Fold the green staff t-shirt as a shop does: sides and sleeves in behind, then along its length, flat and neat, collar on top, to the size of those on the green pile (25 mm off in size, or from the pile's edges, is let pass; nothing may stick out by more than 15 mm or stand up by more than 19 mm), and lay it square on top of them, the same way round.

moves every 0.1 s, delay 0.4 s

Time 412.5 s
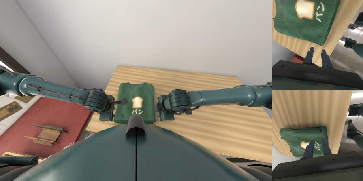C550 R533617311490596527500527404026e612555292 L471617309505596528500528404026e396545297 E500550

R520495512497501499500 L480495512498500500500e488492487
R518496511498500498500 L481496510498500500500e489493488
R517497510498500498500 L483497509498500500500
R515498509 L485497508498500500500
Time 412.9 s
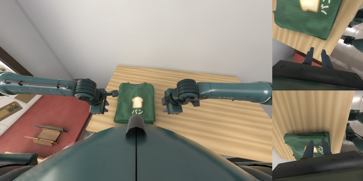C550 R542614316492597522500522402026e618550287 L461613314506597522500522402026e387540289 E500550

R512498507499500499500 L488497507
R507499504 L493499504499500500500
R503500502 L497500502
hold
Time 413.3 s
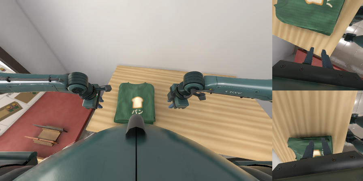C549 R550612321494598518500518402026e622547283 L453612318506598519500519402026e382538283 E500550

hold
R499501505499500500503
R499503511499500500505
R499505515499500499500
